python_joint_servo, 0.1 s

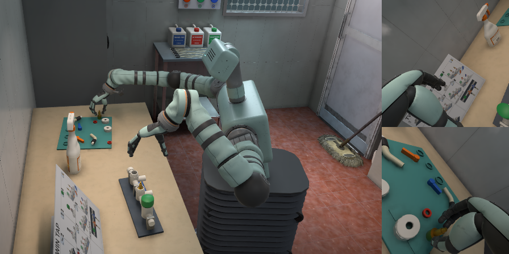R joints 70 62 -42 59 103 -66 0, 703 -382 44, 0 0 -100, 92 38 0, 23, tips 12 22 105, 20 58 105, 6 57 105. L joints -10 101 71 120 137 -113 76, 406 364 330, -1 0 -100, -100 0 1, 81, tips 13 10 103, 18 -89 104, 3 -90 105. Torso joints 128. Base. Camera 347 1303 973, -5 -86 -50, -100 1 8
right.servo_j([1.224, 1.088, -0.734, 1.033, 1.803, -1.144, 0.004])
right.gripper.move(0.023)
right.move_thumb(0.012, 0.022, 0.105)
right.move_index(0.020, 0.058, 0.105)
right.move_middle(0.006, 0.057, 0.105)
left.servo_j([-0.176, 1.760, 1.237, 2.087, 2.390, -1.972, 1.320])
left.gripper.move(0.081)
left.move_thumb(0.013, 0.010, 0.103)
left.move_index(0.018, -0.089, 0.104)
left.move_middle(0.003, -0.090, 0.105)
torso.move(0.128)
base.move(0.000, 0.000, 0.000)

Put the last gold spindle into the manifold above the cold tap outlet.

right.gripper.move(0.016)
right.move_thumb(0.012, 0.027, 0.105)
right.move_index(0.020, 0.053, 0.105)
right.move_middle(0.006, 0.052, 0.105)
